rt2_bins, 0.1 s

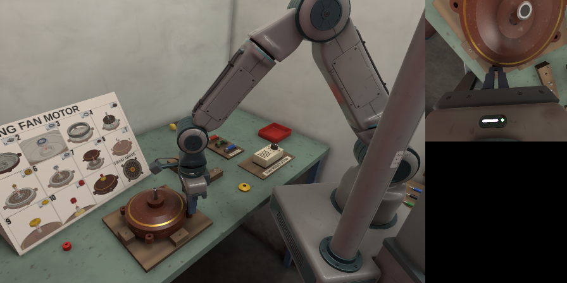R 124 461 63, -1 0 -100, 98 17 -1, 7. Camera -415 515 590, 85 -16 -51, -16 -99 5

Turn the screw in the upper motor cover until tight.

0 128 128 129 128 128 125 254
